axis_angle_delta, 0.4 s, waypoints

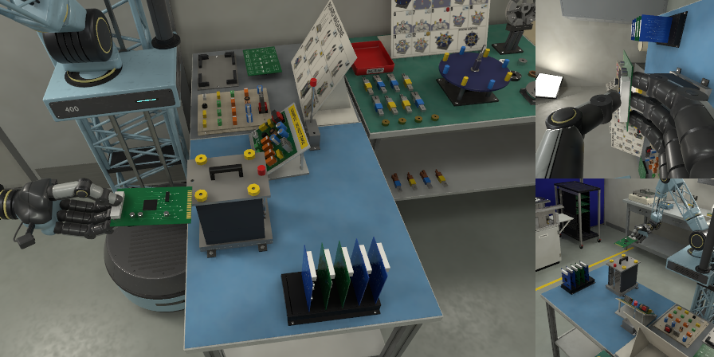R 561 105 299, 4 98 -18, 0 -18 -98, 7, tips 0 -16 175, 30 15 177, 0 15 178, -30 15 177. Base. Camera 1102 378 928, -66 7 -75, 14 99 -4

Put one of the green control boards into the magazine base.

position: -6.8 -5.0 -11.4; rotation: 0.99 0.00 0.11 4.5; gripper: 0.0; thumb: 0.0 2.3 -1.1; index: 0.0 -1.2 -0.5; middle: 0.0 -1.3 -0.5; ring: 0.0 -1.1 -0.5
base: 0.0 0.0 0.0
